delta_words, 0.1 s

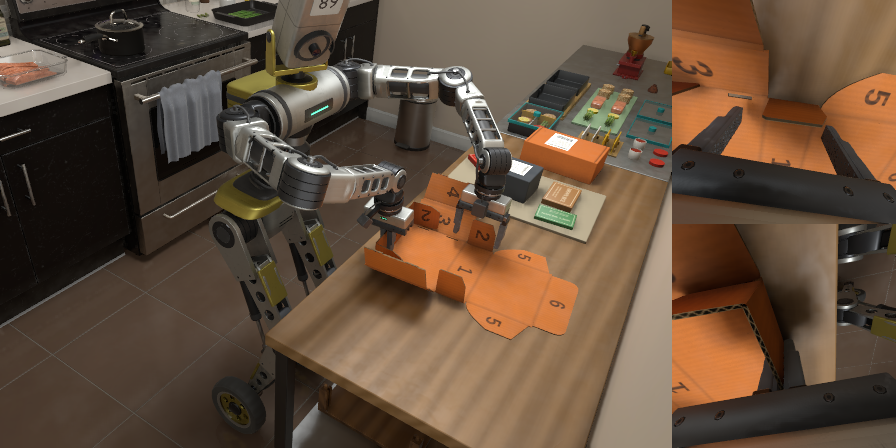R 185 814 1131, 11 99 10, -85 4 52, 3. L 410 788 1164, 0 100 -1, 84 0 -55, 98. Base. Camera 1684, 4 56 83, 100 -7 0

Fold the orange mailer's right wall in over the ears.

R left 6 down 16 away 2 tipaway 1 cw 2 tipleft 2 close 3 L right 11 down 3 away 10 B500500500
